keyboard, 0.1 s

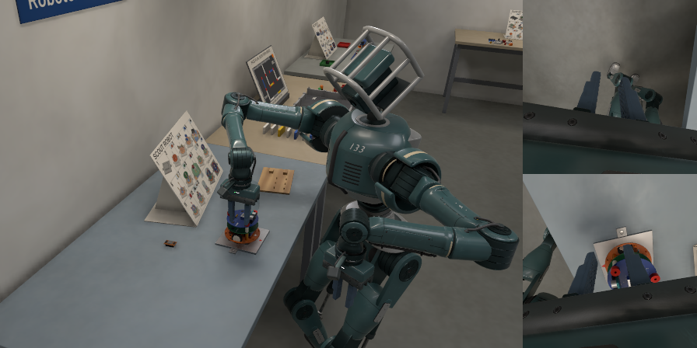R -39 825 1229, -1 100 -1, -94 0 34, 38. L 224 796 863, 0 100 0, -69 0 73, 27. Base. Camera 1819, 2 48 88, 100 -4 0

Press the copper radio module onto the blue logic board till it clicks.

R> a19 f5 w4 z8
